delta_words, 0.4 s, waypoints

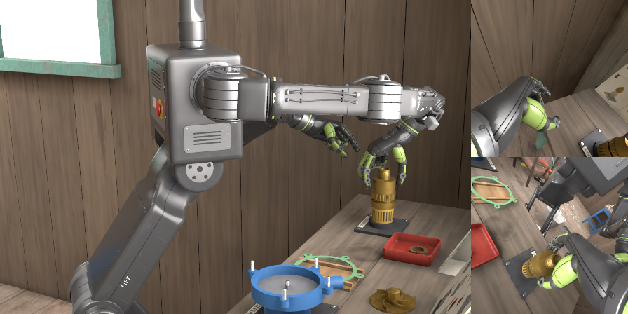R 361 517 1600, 1 100 2, -100 1 -1, 62, tips 15 8 124, 24 85 125, 6 86 125, -10 40 66, -21 39 59. L 309 491 1798, 58 69 -42, -60 2 -80, 32, tips 15 -14 124, 15 -80 125, 6 -44 74, -10 -40 66, -22 -39 60. Base. Camera 641, -1 27 96, 100 2 0

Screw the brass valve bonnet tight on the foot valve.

R right 1 down 1 near 2 tipaway 0 open 1t500500500i500500500m500500500r500500500l500500500 L right 0 tipaway 0 open 1t500500500i500499500m500500500r500500499l500500500 B500500500
